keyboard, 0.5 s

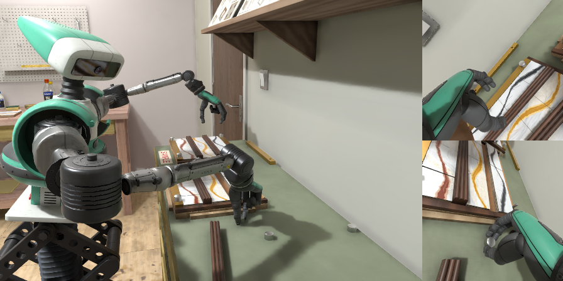R 70 430 832, 0 100 0, 31 1 95, 17, tips 16 30 124, 24 61 126, 6 62 126, -10 40 66, -22 39 60. L 0 292 1477, -1 100 1, -99 -1 11, 64, tips 15 -8 124, 24 -87 125, 6 -87 125, -10 -40 66, -21 -39 60. Base. Camera 463, 0 25 97, 100 2 0

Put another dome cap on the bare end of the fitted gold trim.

R> a11 r56 w14 e2 x17 thumb 0 8 -3 index -1 -5 -2 middle 0 -4 -2 ring 0 0 -5 little 1 0 -5
